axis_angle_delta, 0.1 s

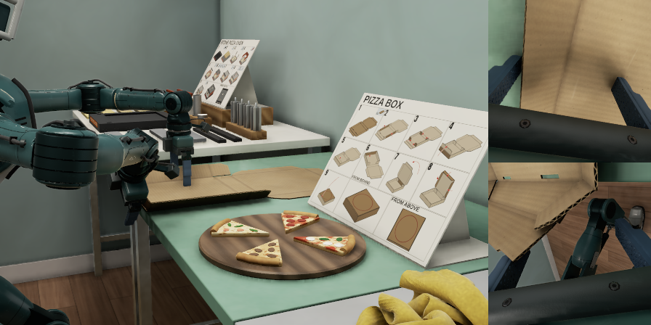R 331 -110 838, -5 71 -70, 7 -70 -71, 101. L 535 130 815, 1 1 -100, 1 -100 -1, 107. Base. Camera 117 -1331 1198, 38 90 -22, 92 -39 0

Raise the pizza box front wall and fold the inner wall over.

right position: 2.0 -0.8 1.7; rotation: -0.86 -0.11 0.49 17.2; gripper: 10.9
left position: 0.0 0.0 -1.1; rotation: 0.98 0.19 0.09 1.8; gripper: 10.8
base: 0.0 0.0 0.0
